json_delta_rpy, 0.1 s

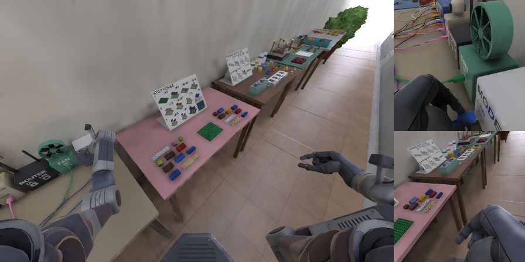R 359 -381 259, 45 56 -69, 78 -62 0, 9, tips 15 29 124, 15 64 126, 6 43 74, -10 40 66, -21 39 59. L 514 598 43, 35 41 -84, 75 -67 -1, 4, tips 15 -33 125, 16 -60 126, 6 -45 63, -10 -43 57, -22 -41 51. Base. Head 0 46. Camera 112 0 671, 70 0 -72, 0 -100 0

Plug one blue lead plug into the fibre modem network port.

{"left": {"grip": 0.00}}
